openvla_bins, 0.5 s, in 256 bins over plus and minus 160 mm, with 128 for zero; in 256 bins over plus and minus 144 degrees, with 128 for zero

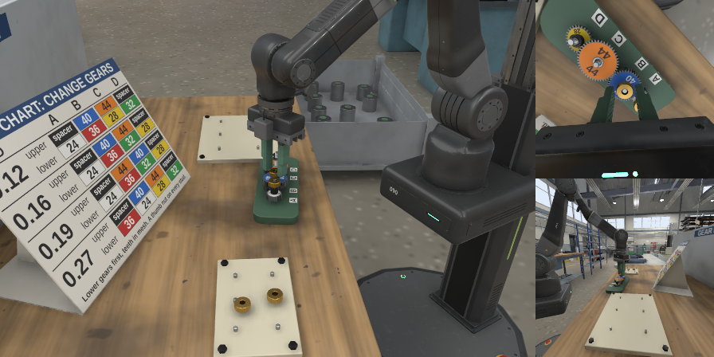R 15 -24 943, 0 86 50, 74 34 -58, 29. Camera 529, 0 -86 -50

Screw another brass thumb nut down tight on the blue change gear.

128 133 131 128 98 111 36
